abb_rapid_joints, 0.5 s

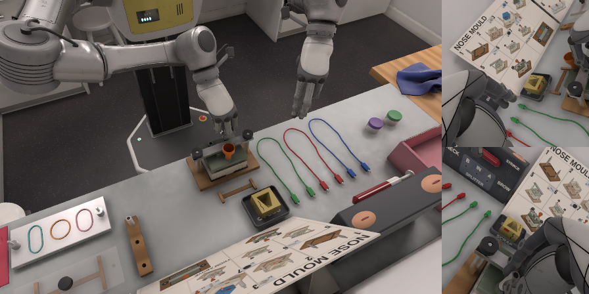R joints 90 38 -95 128 43 -84 118, 559 27 116, 6 5 -100, 100 1 6, 2, tips 17 40 133, 25 60 135, 6 58 134, -11 46 60. L joints 88 80 -86 129 72 -47 44, 599 213 204, 1 0 -100, -83 56 0, 104, tips 9 10 133, 25 -112 135, 7 -112 135, -11 -44 71. Torso joints 675. Base. Camera 1002 -201 716, -53 26 -81, 42 91 1
T_ROB_R: MoveAbsJ [90.3,37.6,-94.9,127.9,42.6,-83.8,118.4], vmax, fine, tool0;
T_ROB_R: g_MoveTo 2.1;
T_ROB_R: Set_thumb [16.9,40.3,133.4];
T_ROB_R: Set_index [25.5,59.8,135.4];
T_ROB_R: Set_middle [6.0,57.5,134.1];
T_ROB_R: Set_ring [-10.7,46.1,60.4];
T_ROB_L: MoveAbsJ [87.6,80.1,-85.7,128.8,71.9,-46.6,43.5], vmax, fine, tool0;
T_ROB_L: g_MoveTo 103.7;
T_ROB_L: Set_thumb [8.7,10.2,133.0];
T_ROB_L: Set_index [25.5,-112.4,134.9];
T_ROB_L: Set_middle [7.2,-112.2,135.4];
T_ROB_L: Set_ring [-10.7,-43.7,71.4];
Set_torso [675.0];
Set_base [0.0,0.0,0.0];

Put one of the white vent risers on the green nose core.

T_ROB_R: MoveAbsJ [89.5,37.3,-95.3,127.3,41.9,-83.5,118.3], vmax, fine, tool0;
T_ROB_R: g_MoveTo 0.0;
T_ROB_R: Set_thumb [18.1,58.4,126.9];
T_ROB_R: Set_index [23.4,48.9,131.6];
T_ROB_R: Set_middle [6.0,49.2,130.3];
T_ROB_R: Set_ring [-10.6,46.0,60.2];
T_ROB_L: MoveAbsJ [87.6,79.9,-85.7,128.5,72.2,-46.6,43.2], vmax, fine, tool0;
T_ROB_L: Set_thumb [8.5,9.8,133.2];
T_ROB_L: Set_index [25.4,-111.5,135.0];
T_ROB_L: Set_middle [7.1,-112.4,135.4];
T_ROB_L: Set_ring [-10.7,-43.7,70.8];
Set_base [-0.1,-0.1,0.0];
